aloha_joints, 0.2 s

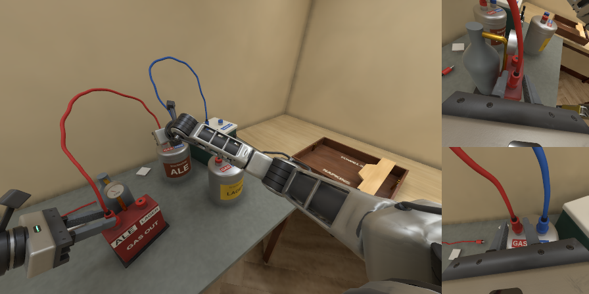R joints 60 15 -51 78 -155 56 31, 680 -36 222, 81 29 -51, 33 -94 0, 31. L joints 93 73 -115 126 -81 13 -24, 417 134 177, 43 -75 -50, -87 -50 1, 31. Torso joints 449. Base. Camera 122 -36 521, 76 -33 -56, -40 -92 0
[1.616, 1.272, -2.006, 2.194, -1.407, 0.222, -0.425, 0.28, 1.041, 0.264, -0.895, 1.361, -2.701, 0.971, 0.540, 0.29, 0.449, 0.000, 0.000, 0.000]

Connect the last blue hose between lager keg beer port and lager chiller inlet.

[1.590, 1.336, -1.958, 2.211, -1.283, 0.263, -0.568, 0.28, 1.001, 0.328, -0.866, 1.555, -2.729, 1.128, 0.641, 0.29, 0.449, 0.000, 0.000, 0.000]
